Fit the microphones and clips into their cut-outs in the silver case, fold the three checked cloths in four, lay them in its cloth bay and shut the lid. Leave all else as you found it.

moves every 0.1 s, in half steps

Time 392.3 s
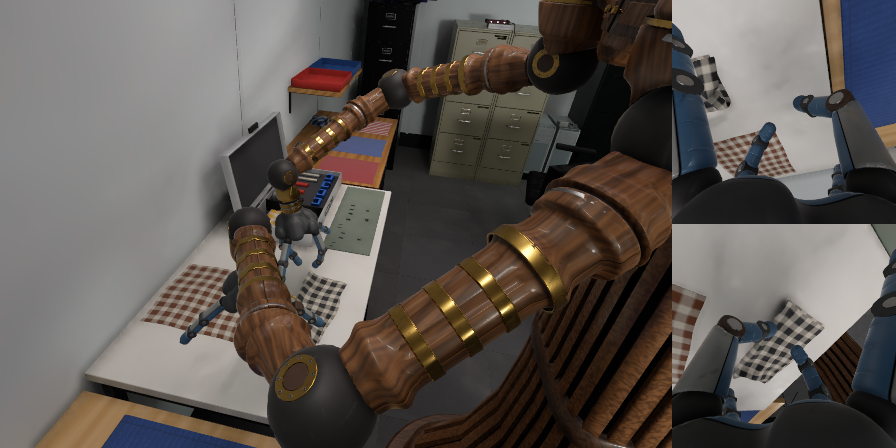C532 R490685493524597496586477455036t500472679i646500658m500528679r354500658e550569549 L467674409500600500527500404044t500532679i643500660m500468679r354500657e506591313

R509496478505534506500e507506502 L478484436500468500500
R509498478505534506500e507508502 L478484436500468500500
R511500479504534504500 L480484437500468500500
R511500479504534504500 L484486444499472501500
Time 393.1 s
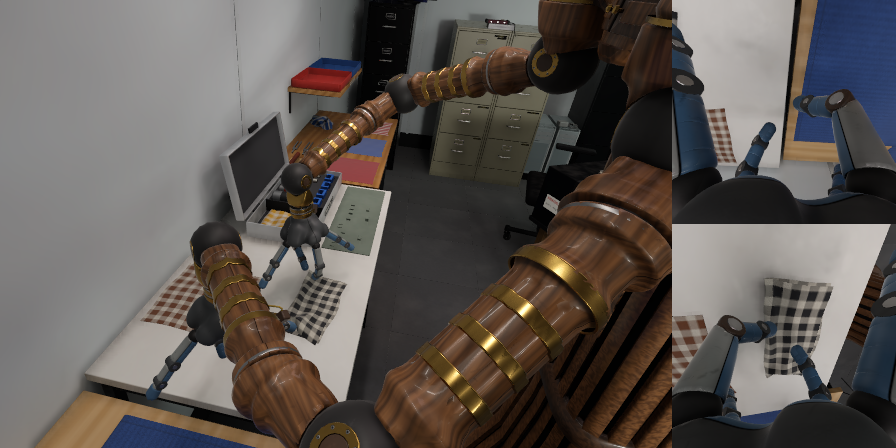C532 R493685484514599493551487415036t500472679i646500658m500528679r354500658e555574552 L458669387500600500561500421044t500532679i643500660m500468679r354500657e514591298

R511500479506534503500e502510496
R511500476506534503500e499510493
R509502478505534506500e502514493
R509502478505534506500
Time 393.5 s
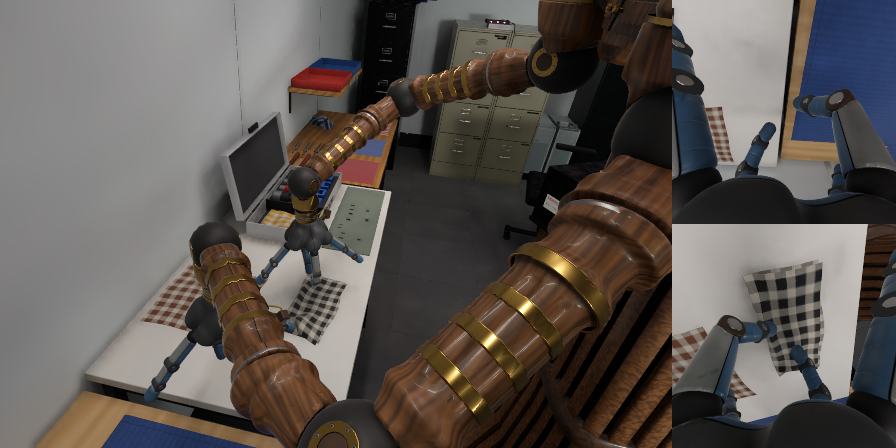C532 R495686479509599494527492404036t500472679i646500658m500528679r354500658e557576551 L458669387500600499562500422044t500532679i643500660m500468679r354500657e513591298

R511500479504534504500
R511500479504534504500
R509502478507534504500
R509500478507534504500
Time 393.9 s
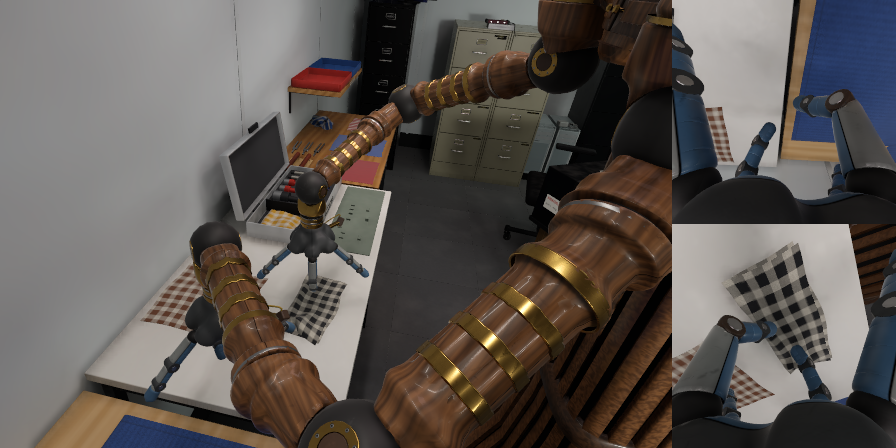C532 R496686474504600497500497400036t500472679i646500658m500528679r354500658e559581550 L458669387500600499562500422044t500532679i643500660m500468679r354500657e513591298

R509500478504532504500
R508502482504528504500
R508500485503524503500
R506500489503518503500
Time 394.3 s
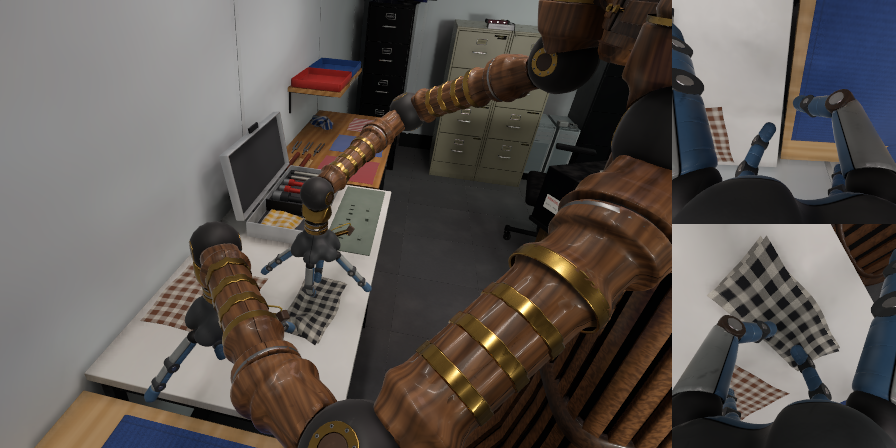C532 R497687470501600499478499402036t500472679i646500658m500528679r354500658e560586548 L458669387500600499562500422044t500532679i643500660m500468679r354500657e513591298

R503500494501512501500e490502493
hold
R501498499
hold
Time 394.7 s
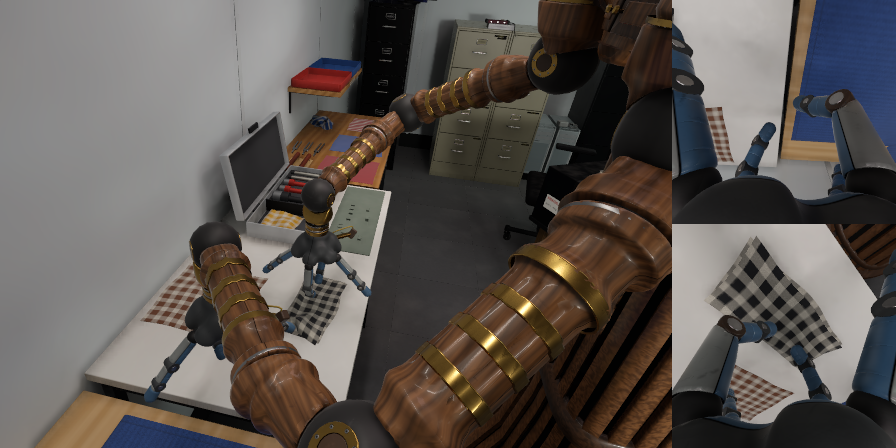C532 R498687469501600500473500404036t500472679i646500658m500528679r354500658e559586548 L458669387500600499562500422044t500532679i643500660m500468679r354500657e513591298

hold
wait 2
L503500500
R501500501 L504500502
hold
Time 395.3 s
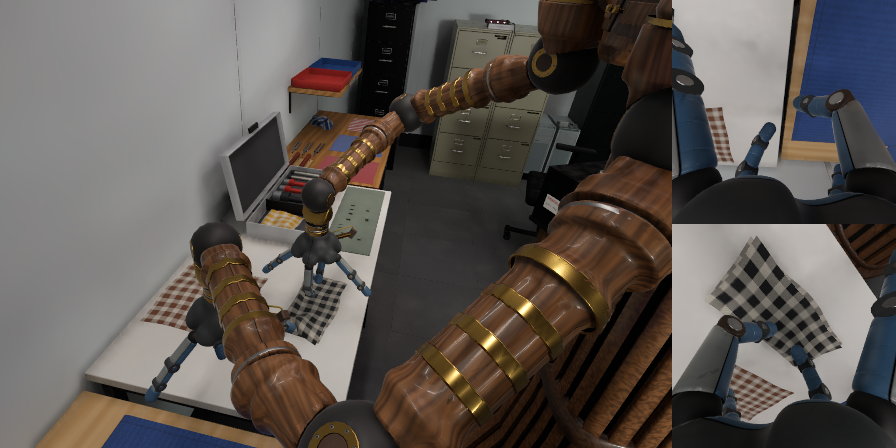C532 R497687469501600500473500404036t500472679i646500658m500528679r354500658e559586548 L458669387500600499562500422044t500532679i643500660m500468679r354500657e513591298

hold
hold
R503502500501500501500
R504506499
R503512497
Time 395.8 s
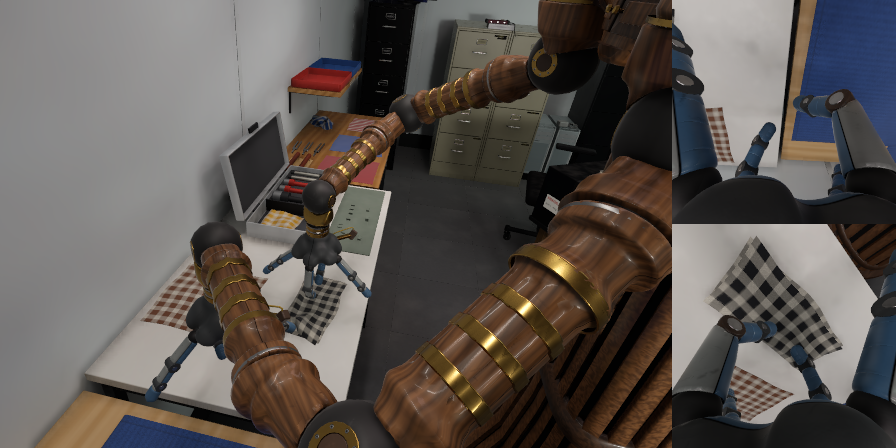C532 R498688469500600500473500404036t500472679i646500658m500528679r354500658e560586547 L458669387500600499562500422044t500532679i643500660m500468679r354500657e513591298

R502518496500502500500
R502524496
R504528496
R504530496
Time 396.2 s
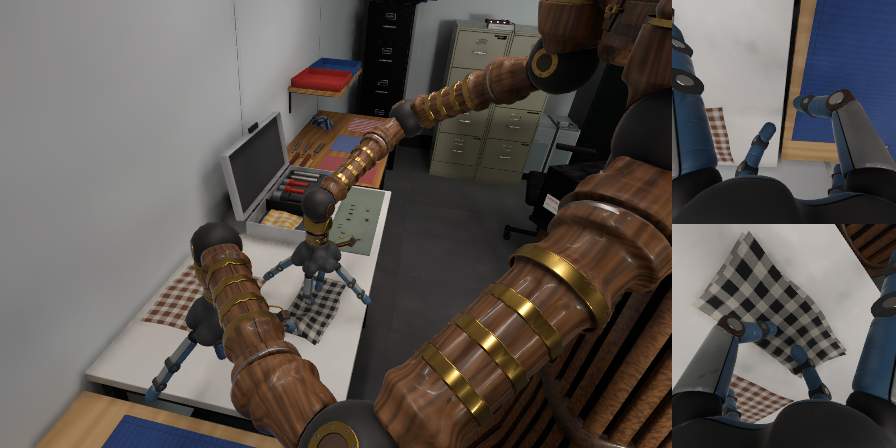C532 R498694468501600500472500404036t500472679i646500658m500528679r354500658e560589545 L458669387500600499562500422044t500532679i643500660m500468679r354500657e513591298

R502528496501502501500
R502524496
R503520497
R501514499
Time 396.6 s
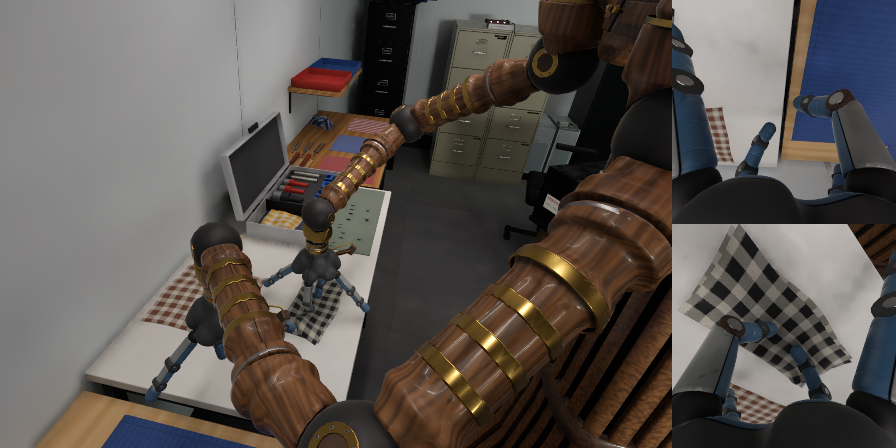C532 R498699468500600501471501404036t500472679i646500658m500528679r354500658e560592543 L458669387500600499562500422044t500532679i643500660m500468679r354500657e513591298

R501508499
hold
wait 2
R503500500
R503502500
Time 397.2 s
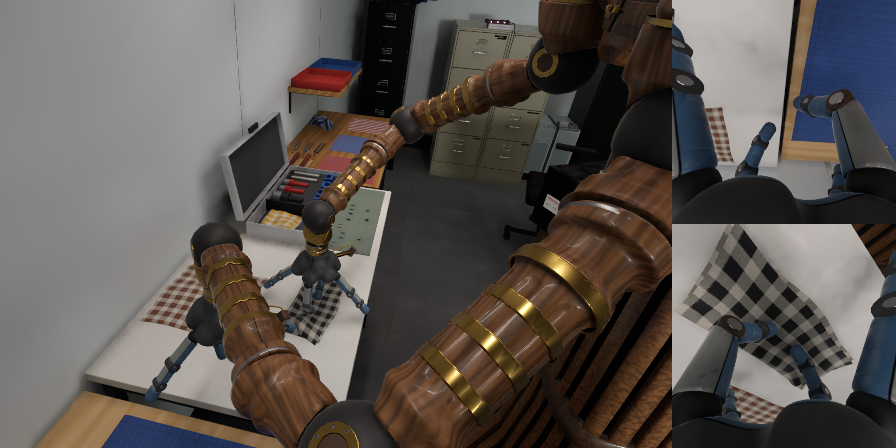C532 R498700468500600501471501404036t500472679i646500658m500528679r354500658e560593543 L458669387500600499562500422044t500532679i643500660m500468679r354500657e513591298

R503504500
R503504500
hold
R501504501
hold
R503504500
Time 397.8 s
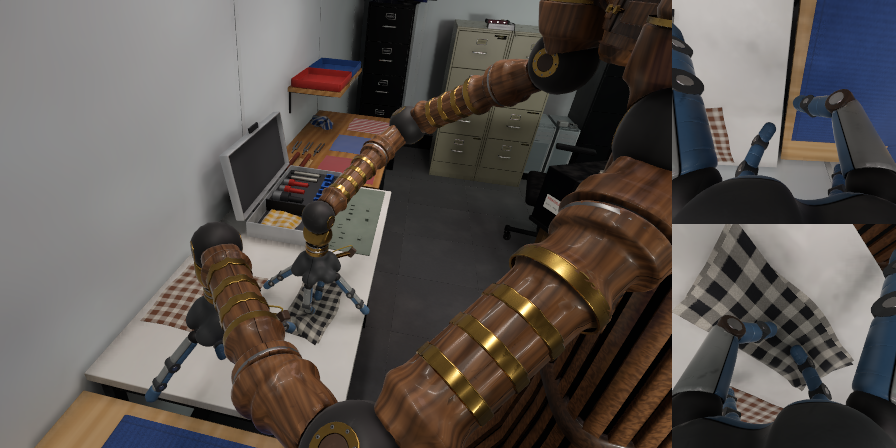C532 R498701468500600501471501404035t500473678i646500658m500527678r354500658e560593542 L458669387500600499562500422044t500532679i643500660m500468679r354500657e513591298

Rt500499501m499501501
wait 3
Rt500502501m500499501
Rt500504501m500496501
Rt500505500
Rt500505500m500495500
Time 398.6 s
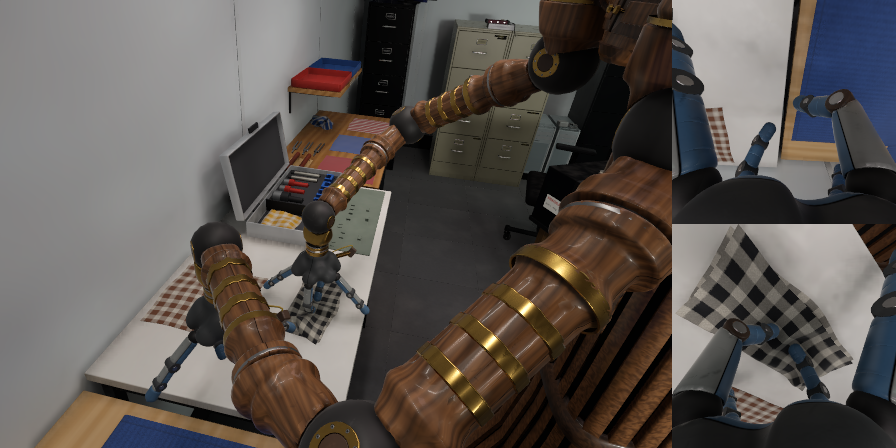C532 R498701468500600501471501404026t500478679i646500658m500523679r354500658e560593542 L459669387500600499562500422044t500532679i643500660m500468679r354500657e513591298

Rt500505500m500495500
Rt500505500m500496500
Rt500504500m500496500
Rt500504500m500496500
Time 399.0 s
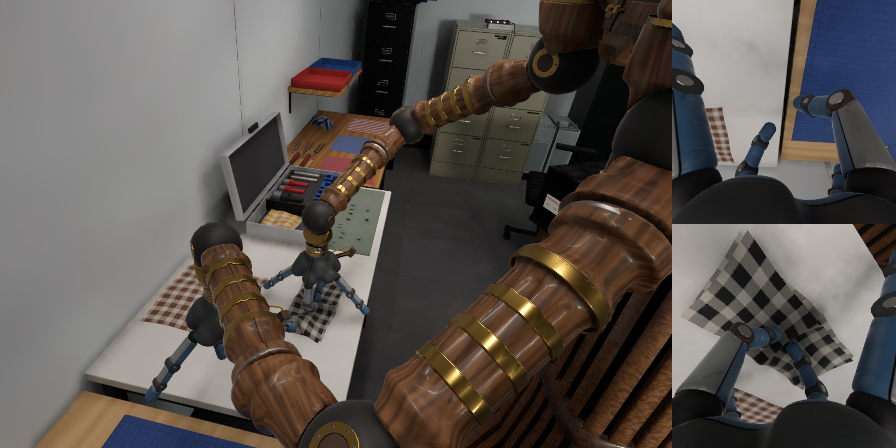C532 R498701468500600501471501404015t500484678i646500658m500518678r354500658e560593542 L458669387500600499562500422044t500532679i643500660m500468679r354500657e513591298

Rt500504500m500496500
Rt500504501m500496501
Rt500503501m500496501
Rt500504501m500496501
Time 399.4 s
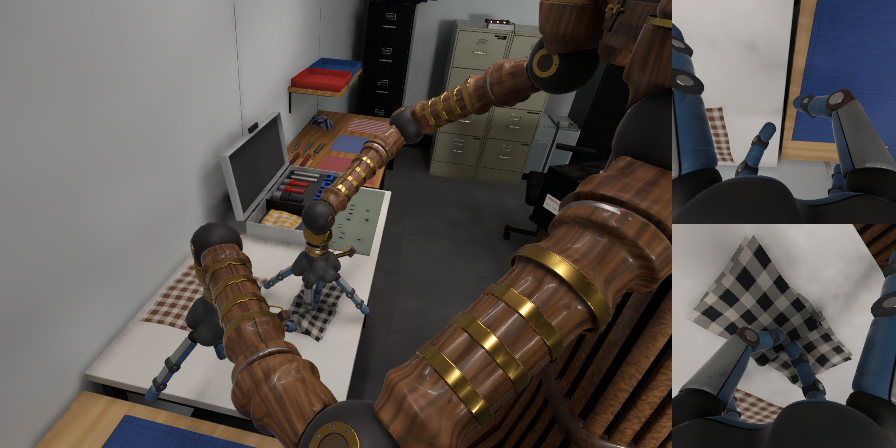C532 R498701468500600501471501404005t500489679i646500658m500513679r354500658e560593542 L459669387500600499562500422044t500532679i643500660m500468679r354500657e513591298

Rt500505500m500495500
Rt500504498m500495497
Rt500512493i496500503m500483490r505500504
R503506500t500520488i493500506m500472482r507500506
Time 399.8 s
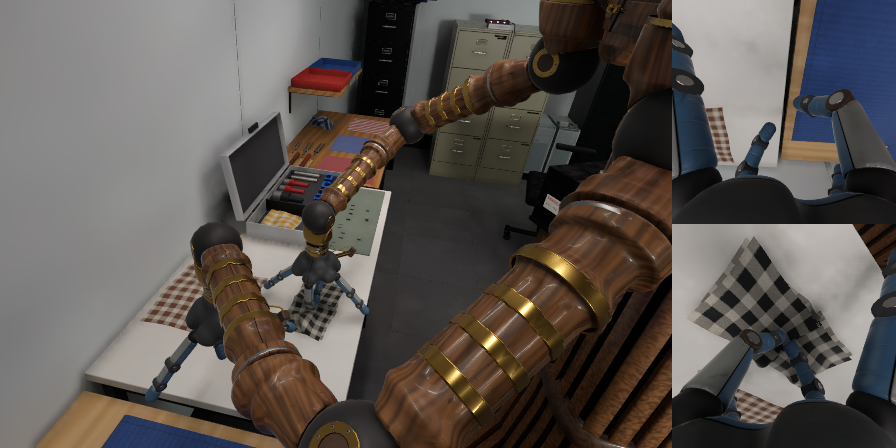C532 R498701468500600501471501404001t500491679i644500660m500511679r357500660e560593542 L458669387500600499562500422044t500532679i643500660m500468679r354500657e513591299

R503504500t500522486i492500506m500469479r508500506
Ri492500506r508500506
Ri492500506r508500506
Ri492500505r508500505
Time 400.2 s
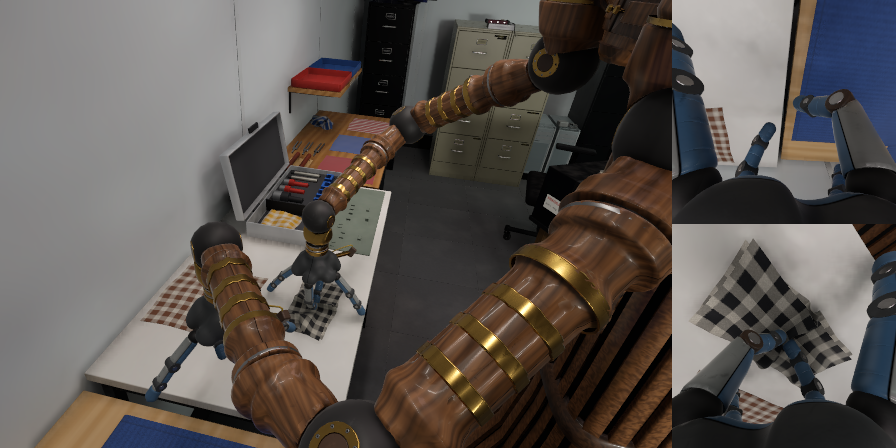C532 R498701468500600501471501404000t500491679i634500667m500511679r366500667e560593543 L459669387500600499562500422044t500532679i643500660m500468679r354500657e513591299

Ri492500505r508500505
Ri492500505r508500505
R503504500i492500505r508500505
Ri491500505r509500505
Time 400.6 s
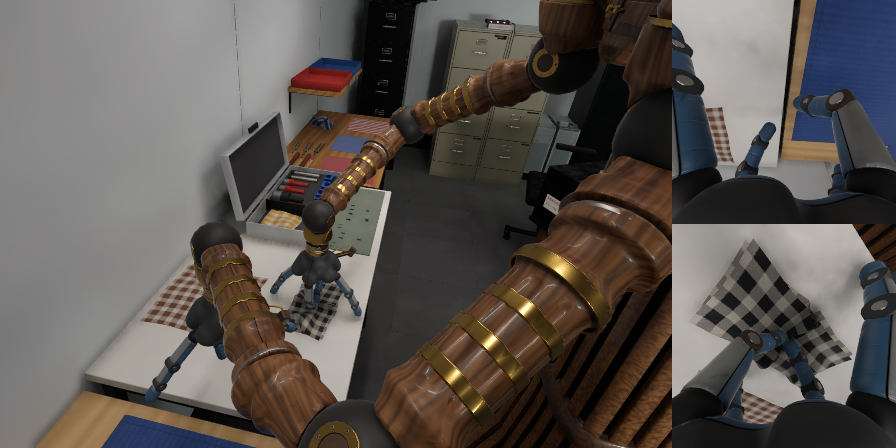C532 R498701468500600501471501404000t500491679i624500673m500511679r376500673e560593543 L458669387500600499562500422044t500532679i643500660m500468679r354500657e513591298

Ri492500504r508500504
Ri494500503r506500503
Ri495500502r504500502
Rr503500501
hold
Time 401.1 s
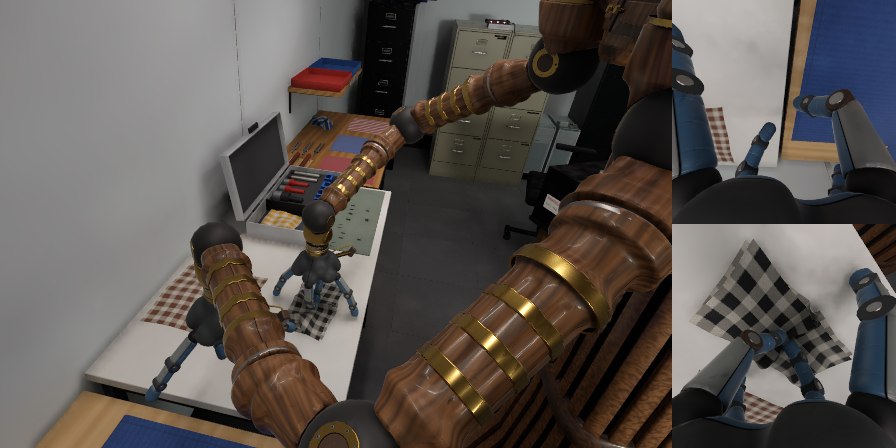C532 R498701468500600501471501404000t500491679i615500677m500511679r385500677e560593543 L458669387500600499562500422044t500532679i643500660m500468679r354500657e513591298

hold
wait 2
R501496499
R501490499
R503482500
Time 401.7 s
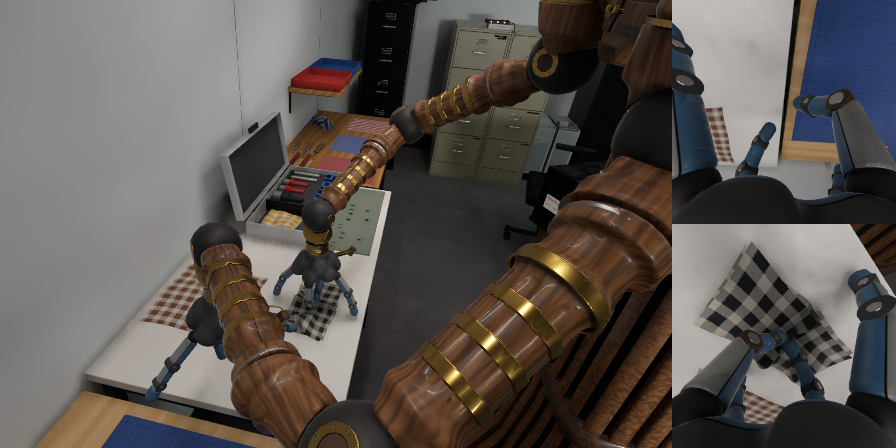C532 R498699468500600501471501404000t500491679i615500677m500511679r385500677e560593543 L458669387500600499562500422044t500532679i643500660m500468679r354500657e513591298

R503470500
R501458499
R501452499
R503452500
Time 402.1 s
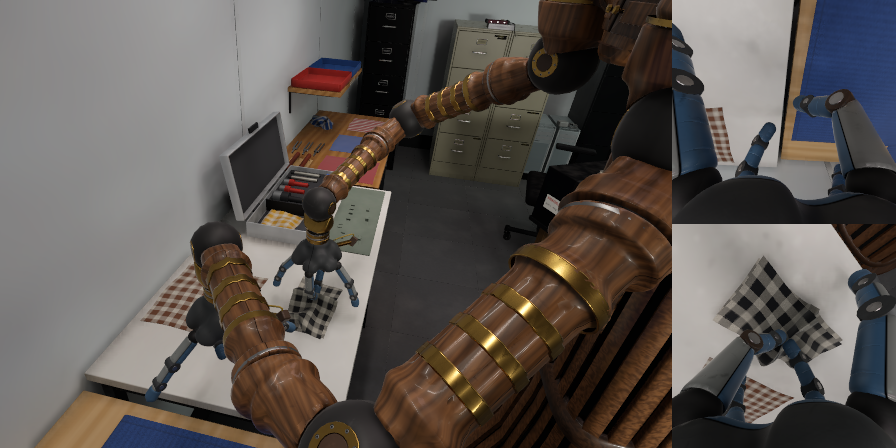C532 R498690468500600501471500404000t500491679i615500677m500511679r385500677e560589545 L458669387500600499562500422044t500532679i643500660m500468679r354500657e513591298

R501452499
R500452500
R501452499e490476510
R503452500e490474510
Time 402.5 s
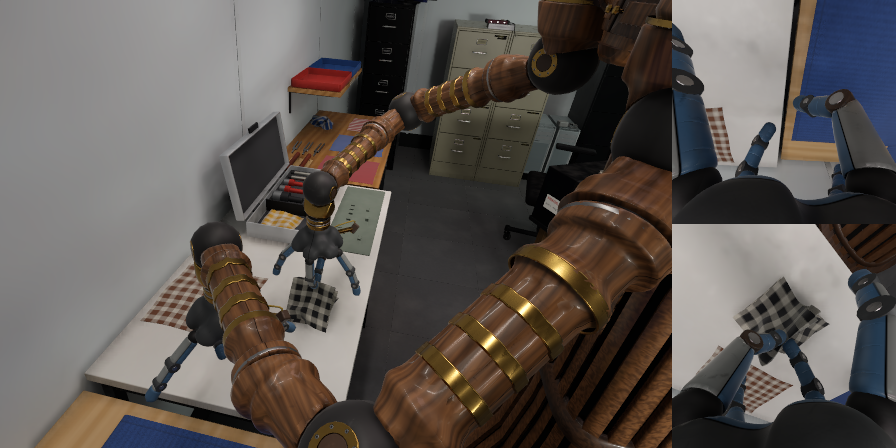C532 R498680468500600501471501404000t500491679i615500677m500511679r385500677e559585548 L458669387500600499562500422044t500532679i643500660m500468679r354500657e513591298

R503450500
R501452499
R501454501
R501458499
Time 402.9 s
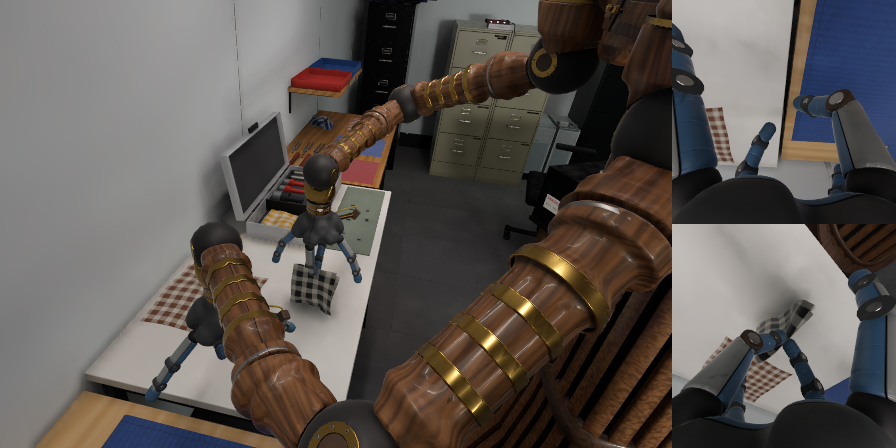C532 R498669468500600501471500404000t500491679i615500677m500511679r385500677e558580550 L458669387500600499562500422044t500532679i643500660m500468679r354500657e513591298

R503466500
R501476499
R501484499
R503492500
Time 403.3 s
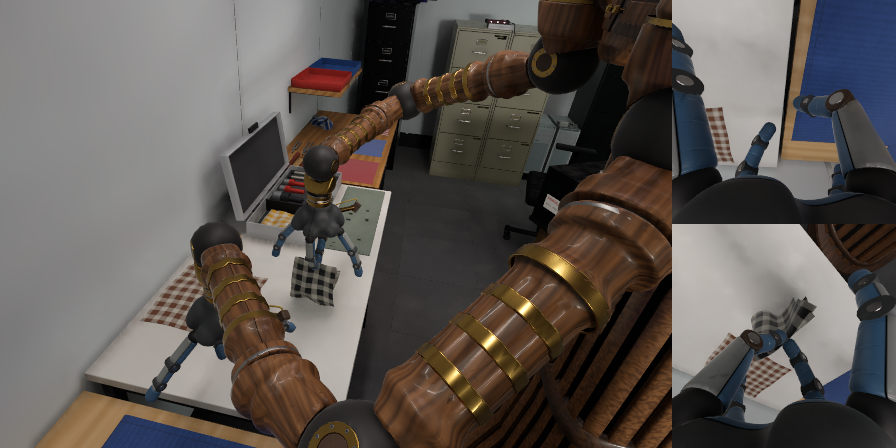C532 R498664467500600501471501404000t500491679i615500677m500511679r385500677e558578551 L458669387500600499562500422044t500532679i643500660m500468679r354500657e513591298

hold
hold
hold
hold
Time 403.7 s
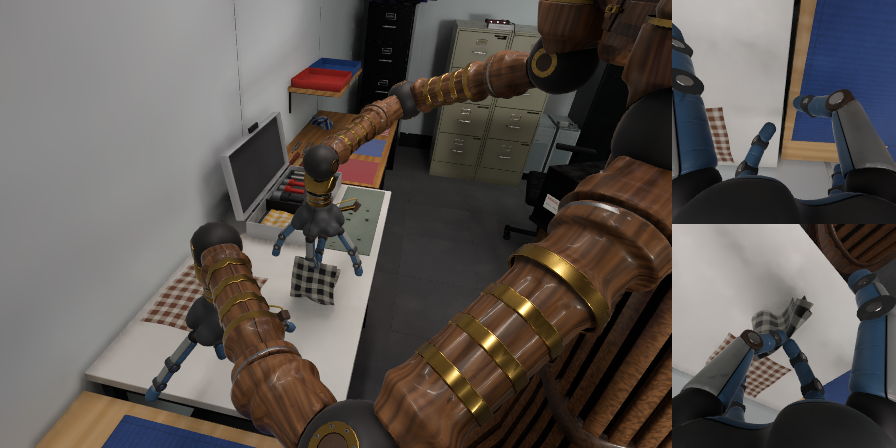C532 R498664468500600501471501404000t500491679i615500677m500511679r385500677e558578551 L458669387500600499562500422044t500532679i643500660m500468679r354500657e513591298

hold
hold
hold
hold
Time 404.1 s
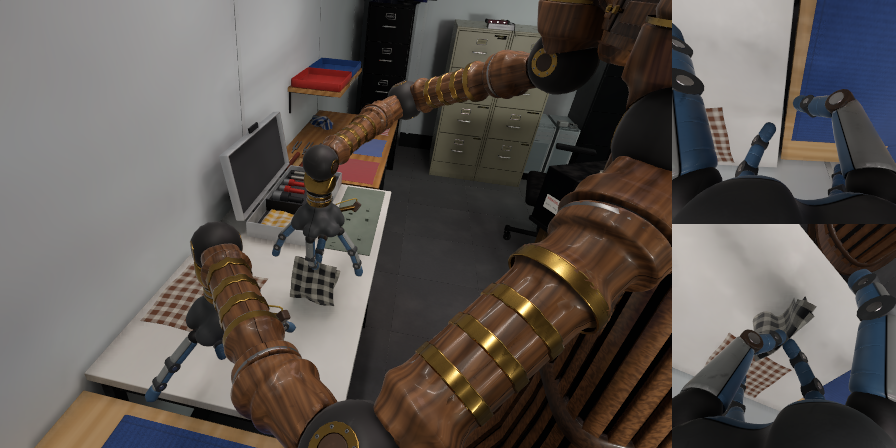C532 R498664468500600501471501404000t500491679i615500677m500511679r385500677e558578551 L458669387500600499562500422044t500532679i643500660m500468679r354500657e513591298

hold
hold
hold
hold
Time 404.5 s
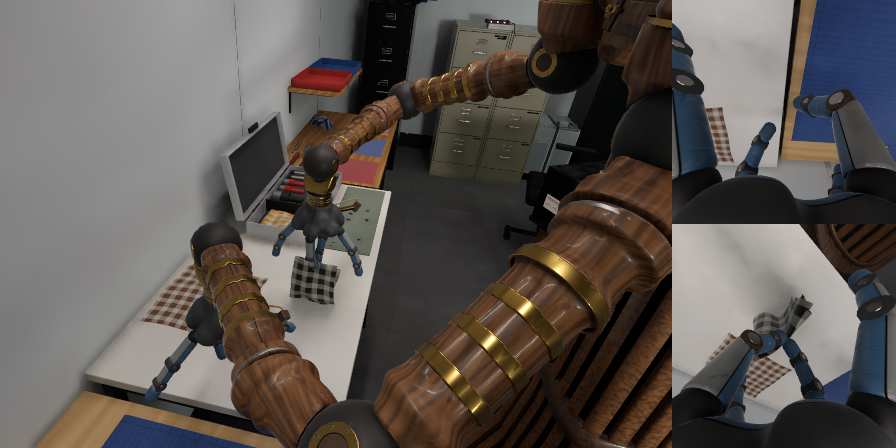C532 R498664468500600501471501404000t500491679i615500677m500511679r385500677e558578551 L458669387500600499562500422044t500532679i643500660m500468679r354500657e513591298

hold
hold
hold
hold
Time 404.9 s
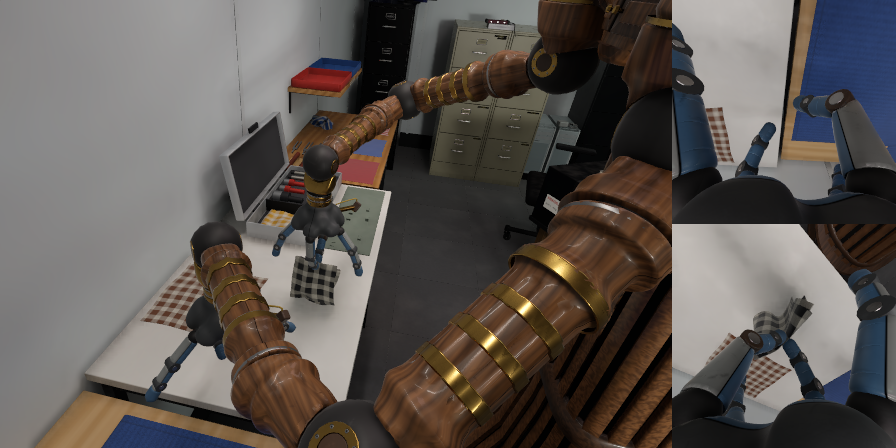C532 R498664468500600501471501404000t500491679i615500677m500511679r385500677e558578551 L458669387500600499562500422044t500532679i643500660m500468679r354500657e513591298

hold
hold
hold
hold
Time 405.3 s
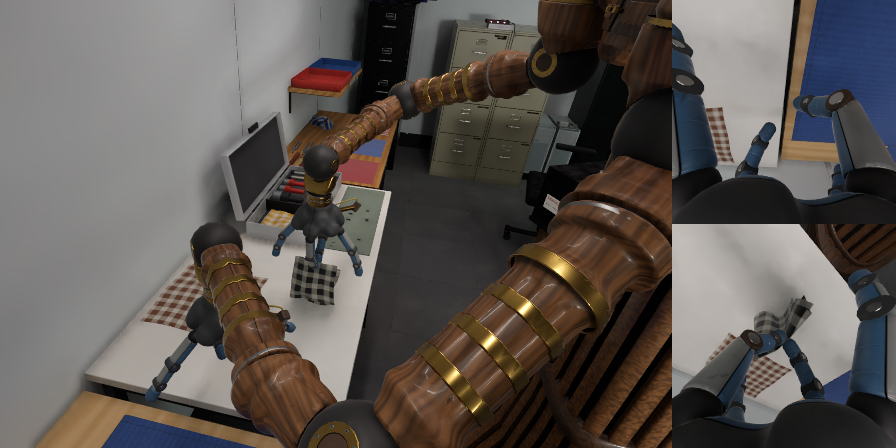C532 R498664468500600501471501404000t500491679i615500677m500511679r385500677e558578551 L458669387500600499562500422044t500532679i643500660m500468679r354500657e513591298

hold
hold
R503498509500506500500
R504498519500510500500
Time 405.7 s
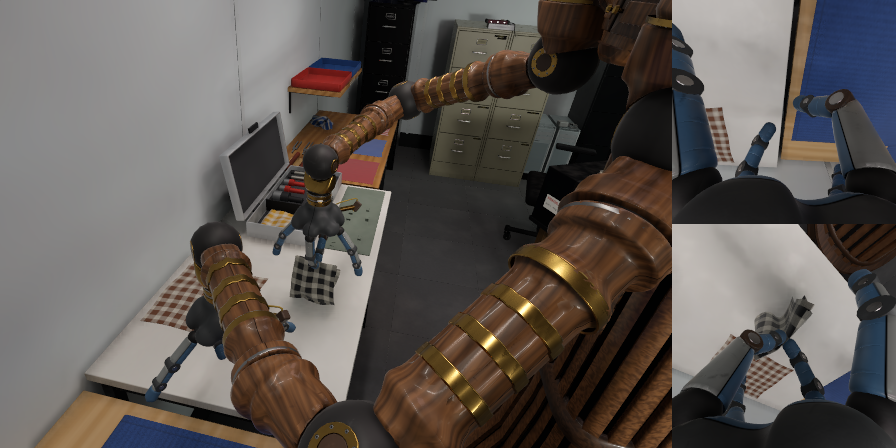C532 R498664469500600501468501405000t500491679i615500677m500511679r385500677e558578551 L458669387500600499562500422044t500532679i643500660m500468679r354500657e513591298

R505498531500516500500
R507498543500524500500e529500519
R509496557500530500500e542500527
R509496565500534500500e547502527
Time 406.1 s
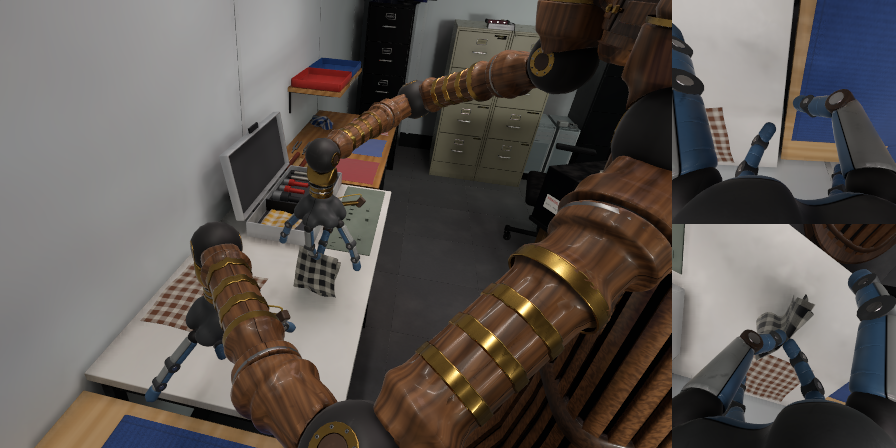C532 R499664480500600500450501413000t500491679i615500677m501511679r385500677e566578556 L458669387500600500562500422044t500532679i643500660m500468679r354500657e513591298

R509498568500536500500e549504526
R509498568500536500500e549504523
R509498568500536500500e549506520
R509498568501536501500e547506519
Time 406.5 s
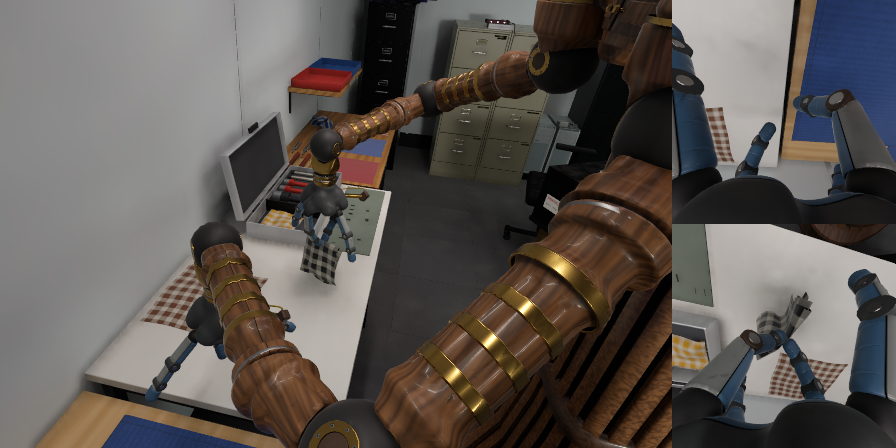C532 R501664495500600500428500430000t500491679i615500677m501511679r385500677e578579562 L458669387500600499562500422044t500532679i643500660m500468679r354500657e513591298

R509498568501536501500e545504516 L501498499
R509498568500538500500e542504513
R510498567501538499500
R510498567501536499500
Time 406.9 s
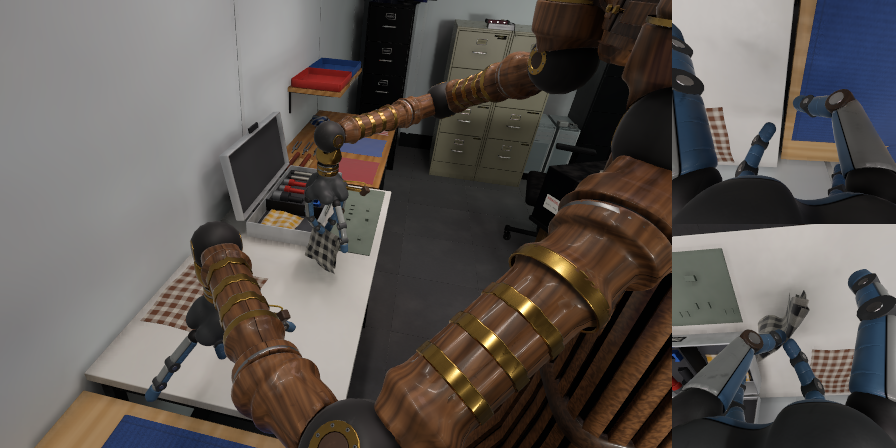C532 R502664510500600500411500454000t500491679i615500677m501511679r385500677e589580565 L458669387500600499562500422044t500532679i643500660m500468679r354500657e513591298

R508500567500536500500
R509502568501536501500
R510502567501536501500
R510504567500536500500e531504504
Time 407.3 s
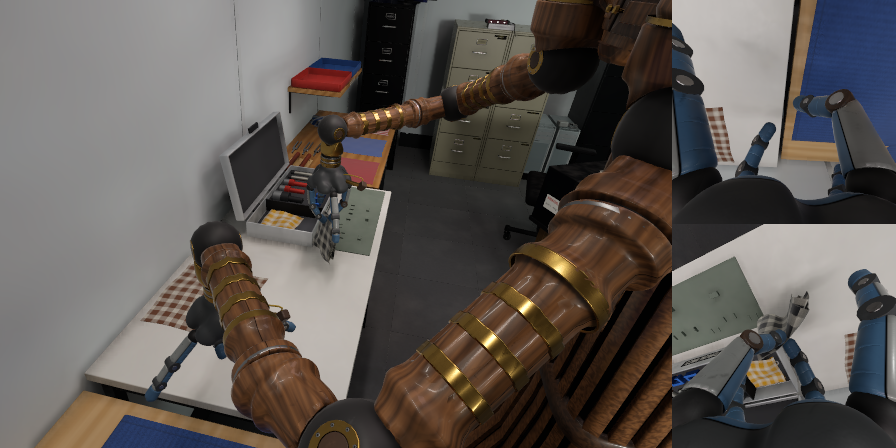C532 R504665526500600500402500481000t500491679i615500677m501511679r385500677e599582567 L458669387500600499562500422044t500532679i643500660m500468679r354500657e513591298

R512506566500536500500e525502504
R510506567503536500500
R510506567503536500500
R512506566500534500500
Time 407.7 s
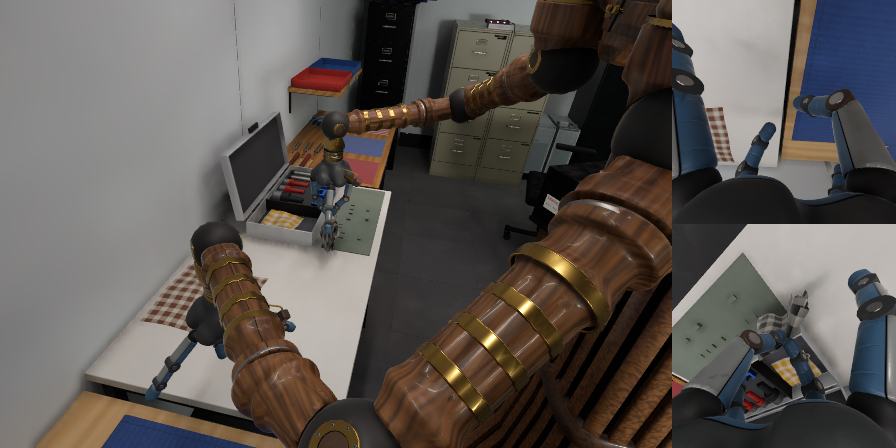C532 R506666539500600500400500505000t500491679i615500677m501511679r385500677e606583567 L458669387500600499562500422044t500532679i643500660m500468679r354500657e513591298

R512506566500524500500
R509506565501512501500e513492505
R509506557
R507504546
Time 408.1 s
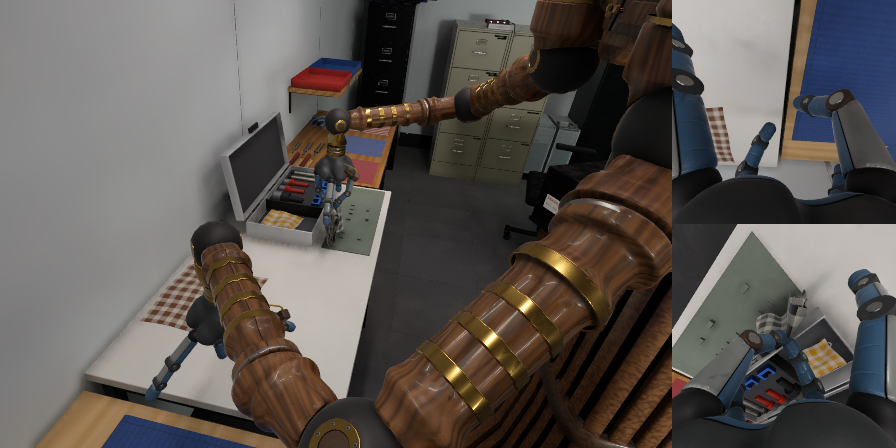C532 R508668555500600500401500517000t500491679i615500677m501511679r385500677e611583568 L458669387500600499562500422044t500532679i643500660m500468679r354500657e513591298

R505500531
R505500520
R505498509
R503498500
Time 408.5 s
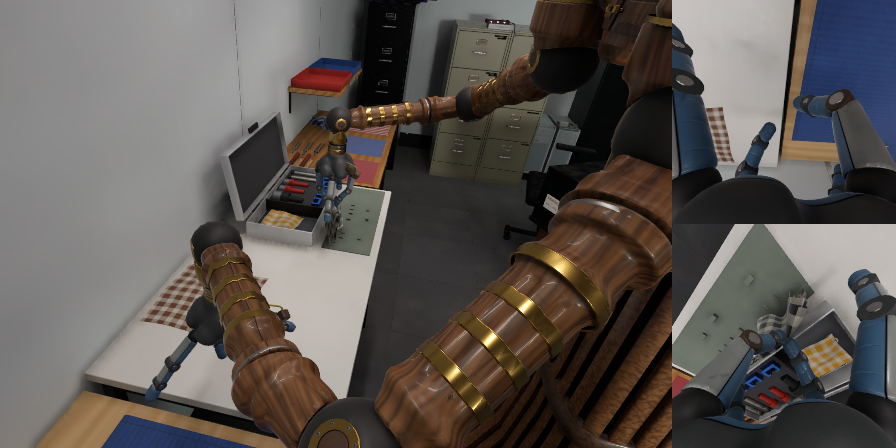C532 R509669559500600500401500517000t500491679i615500677m501511679r385500677e612582568 L458669387500600499562500422044t500532679i643500660m500468679r354500657e513591299

hold
hold
hold
hold
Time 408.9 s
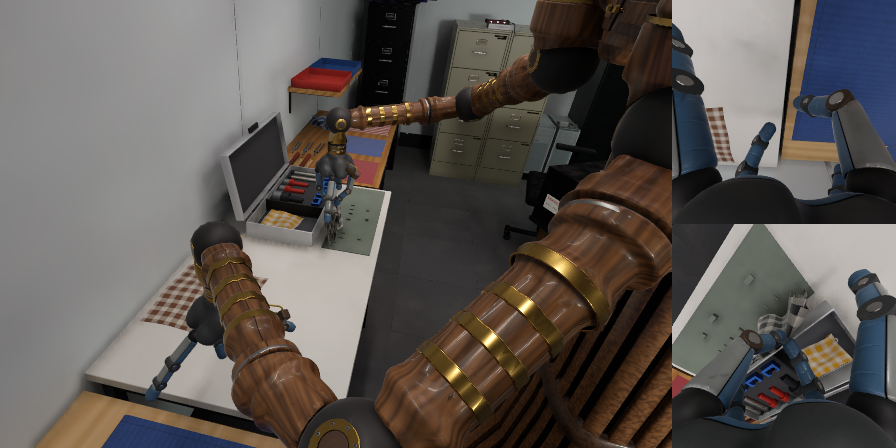C532 R508669559500600500401500517000t500491679i615500677m501511679r385500677e612582568 L458669387500600499562500422044t500532679i643500660m500468679r354500657e513591299

R502496496
hold
hold
hold
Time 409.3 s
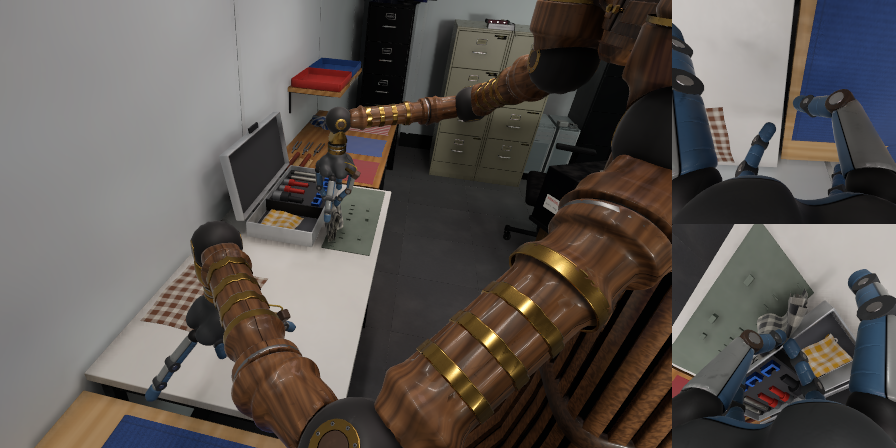C532 R508669559500600500401500517000t500491679i615500677m501511679r385500677e612582568 L458669387500600499562500422044t500532679i643500660m500468679r354500657e513591299

hold
hold
hold
hold
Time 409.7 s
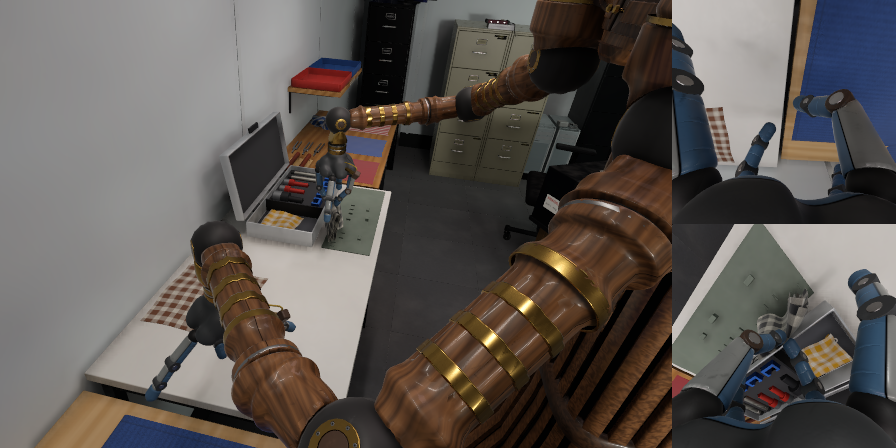C532 R508669559500600500401500517000t500491679i615500677m501511679r385500677e612582568 L458669387500600499562500422044t500532679i643500660m500468679r354500657e513591299

hold
hold
R500502497
R496508498500502500500
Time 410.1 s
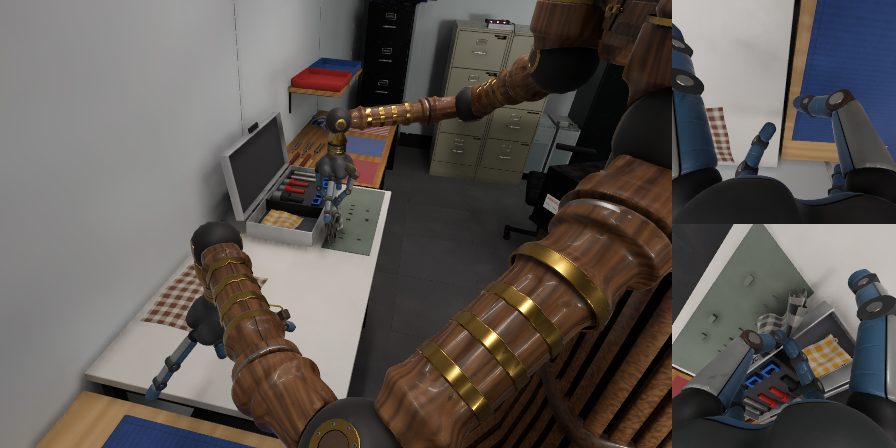C532 R508669559500600500401500517000t500491679i615500677m501511679r385500677e612582568 L458669387500600499562500422044t500532679i643500660m500468679r354500657e513591299

R490516498
R484520501
R476524503
R469526505
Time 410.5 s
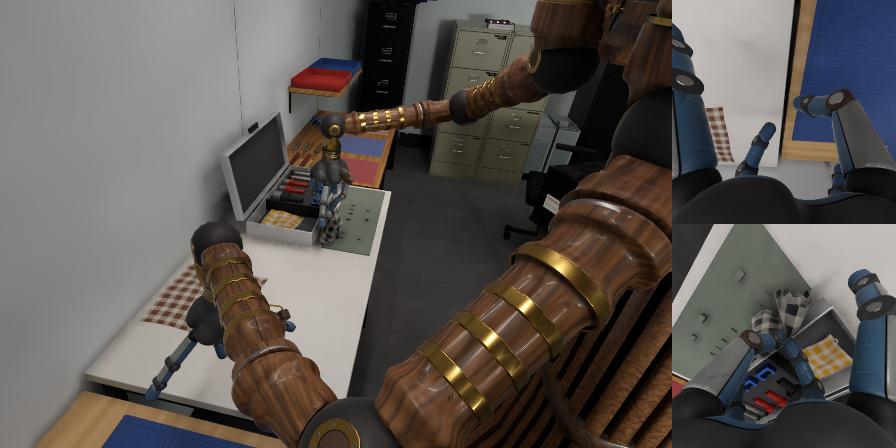C532 R503675560500600500402500518000t500491679i615500677m501511679r385500677e607585567 L458669387500600499562500422044t500532679i643500660m500468679r354500657e513591299

R466524504500502500500e454504491
R463520504
R462516506
R462512506
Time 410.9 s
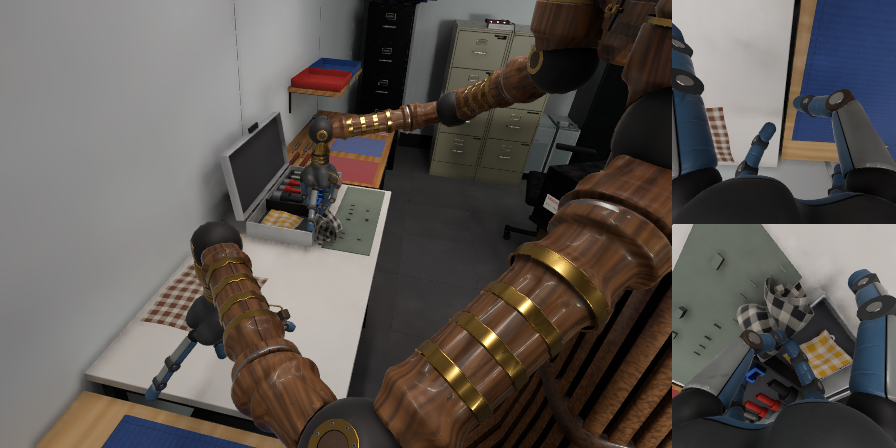C532 R495680561501600499402501519000t500491679i615500677m502511679r385500677e598586565 L458669387500600499562500422044t500532679i643500660m500468679r354500657e513591299

R460508507
R457504507501502501500
R457502507
R457502507e447492487
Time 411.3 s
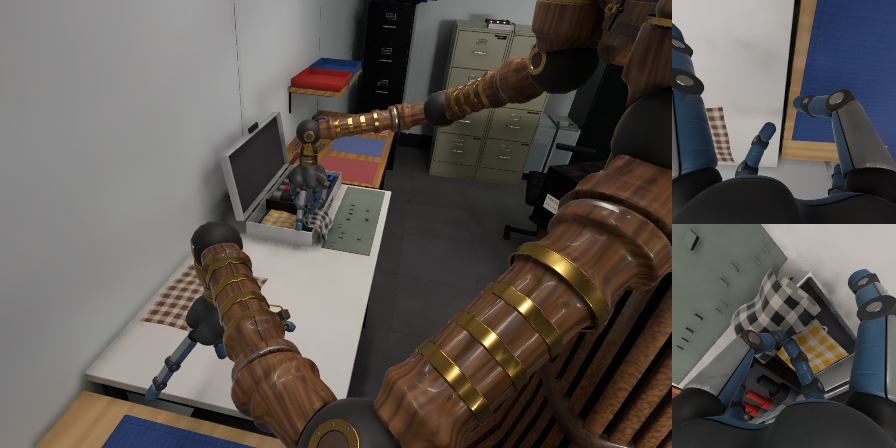C532 R485682564501600499402501519000t500491679i615500677m502511679r385500677e588586562 L458669387500600499562500422044t500532679i643500660m500468679r354500657e513591298

R456502508e445490485
R457504507501502501500e445494483
R459504506e446496480
R457504507e446496477
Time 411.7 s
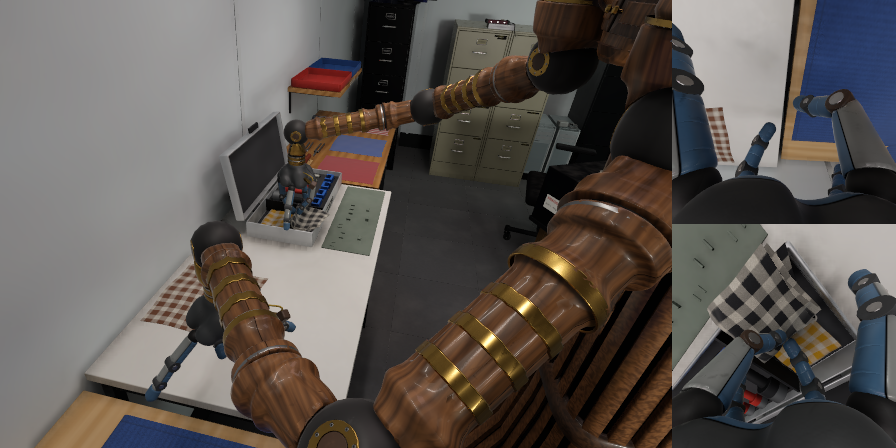C532 R475683566501600499402501520000t500491679i615500677m502511679r385500677e577584559 L458669387500600499562500422044t500532679i643500660m500468679r354500657e513591298

R464504506e451496477
R473504503
R480500502501502501500
R487498501
